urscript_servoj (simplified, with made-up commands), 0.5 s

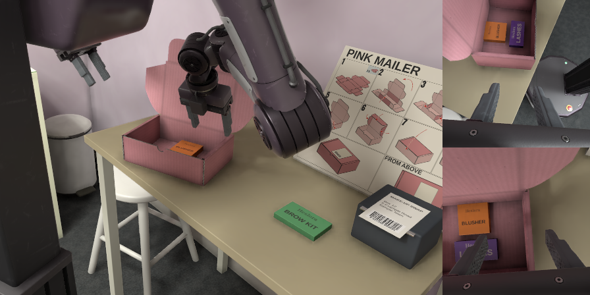R joints 6 29 -39 114 -56 -77 102, 395 -90 123, 38 1 -93, 0 -100 0, 77. L joints 42 79 -68 111 -52 17 27, 370 228 188, -1 -62 -79, -100 1 0, 44. Torso joints 920. Base. Camera -423 -503 551, 80 38 -47, 45 -89 5
right: servoj([0.1081, 0.5022, -0.6814, 1.9848, -0.9795, -1.3397, 1.7722])
right: rq_move(77)
left: servoj([0.7401, 1.3714, -1.1940, 1.9362, -0.9065, 0.3046, 0.4730])
left: rq_move(153)
set_torso([0.920])
set_base([0.000, 0.000, 0.0000])

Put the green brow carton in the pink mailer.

right: servoj([-0.0578, 0.8466, -0.4543, 2.0942, -0.9616, -1.0279, 1.7423])
left: servoj([0.7392, 1.3732, -1.1945, 1.9355, -0.9050, 0.3061, 0.4709])
